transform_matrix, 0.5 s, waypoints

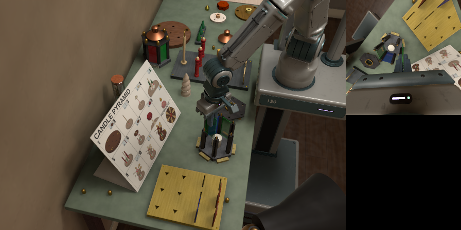R 391 -270 231, 0 0 -100, 79 -61 0, 2. Base. Camera 1154 -212 1145, -63 -16 -76, -24 97 0
matrix: 0.607 0.795 -0.001 0.391 0.795 -0.607 0.001 -0.270 0.000 -0.001 -1.000 0.231; gripper: 0.002
base: 0.000 0.000 0.000

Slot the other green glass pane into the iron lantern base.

matrix: 0.502 0.865 -0.007 0.366 0.865 -0.502 -0.003 -0.271 -0.006 -0.004 -1.000 0.230; gripper: 0.000
